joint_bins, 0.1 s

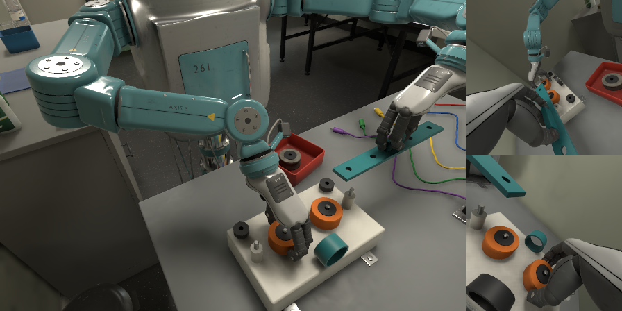R joints 92 22 -101 87 53 -64 74, 577 -66 86, 0 0 -100, 100 8 0, 56, tips 15 11 124, 21 82 125, 4 81 126. L joints 94 37 -81 66 116 -76 -56, 559 184 197, 0 0 -100, -12 99 0, 28, tips 15 -20 125, 22 -77 126, 4 -50 124. Torso joints 387. Base. Camera 796 -241 523, -70 28 -66, 42 91 -6

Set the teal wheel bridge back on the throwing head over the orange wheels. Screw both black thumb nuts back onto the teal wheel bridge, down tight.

130 129 130 129 130 126 127 156 128 127 128 128 130 128 128 128 128 128 128 128 128 128 128 128 35 128 128 128 128 128 128 128 128 128 128 128 128 128
